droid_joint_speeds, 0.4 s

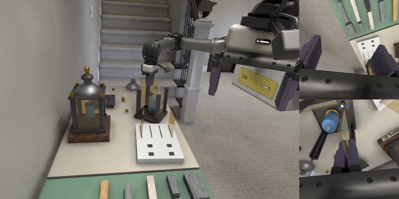R joints 83 62 -86 115 86 -90 -87, 463 -312 236, 0 0 -100, 65 76 0, 3. L joints 120 58 -97 92 107 -109 86, 498 382 484, 0 0 -100, 77 -64 0, 94. Torso joints 396. Base. Camera 741 629 603, -26 -86 -43, -96 26 7

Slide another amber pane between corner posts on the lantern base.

[-0.25, -0.04, -0.13, -0.09, -0.25, 0.27, -0.02, 1.00, 0.00, 0.00, 0.00, 0.00, 0.00, 0.00, 0.00, 0.00, 0.002, 0.000, 0.000, 0.000]
